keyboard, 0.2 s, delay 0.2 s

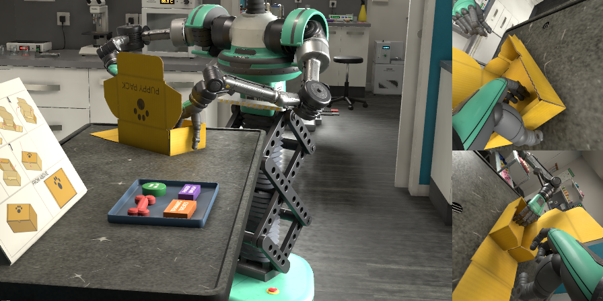R -315 386 2090, -8 90 -43, 73 -24 -64, 30, tips 16 16 107, 16 78 108, 7 44 74, -10 40 66, -22 39 60. L -116 464 1910, -8 99 -14, 75 -3 -66, 69, tips 15 -5 124, 21 -89 126, 4 -89 125, -13 -90 121, -28 -92 108. Base. Camera 484, 0 25 97, 100 -2 0

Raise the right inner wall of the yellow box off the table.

R> a18 f19 w10 i6 q2 l3 L> z4 index 0 0 -1
